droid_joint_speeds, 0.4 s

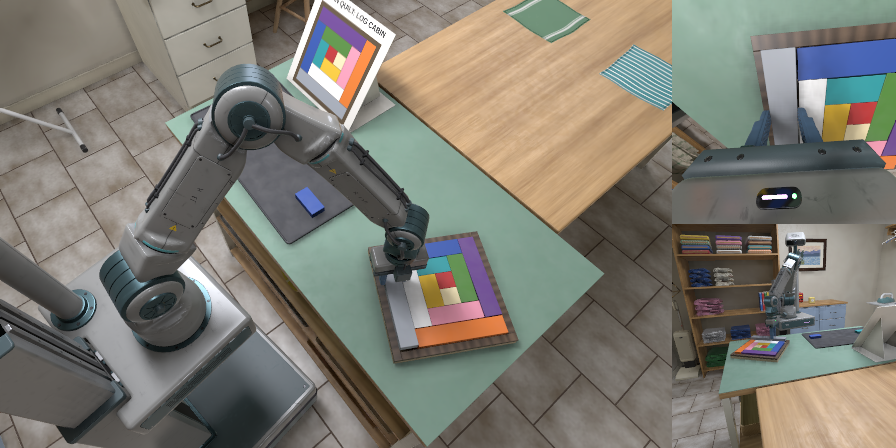R joints 8 39 -36 110 33 42 64, 451 -279 60, 0 0 -100, 80 -60 0, 39. Torso joints 555. Base. Camera 64 -461 973, 38 35 -86, 69 -73 1

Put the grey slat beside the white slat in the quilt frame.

[0.03, 0.05, 0.04, -0.01, 0.04, -0.04, -0.03, 0.69, 0.000, 0.000, 0.000, 0.000]
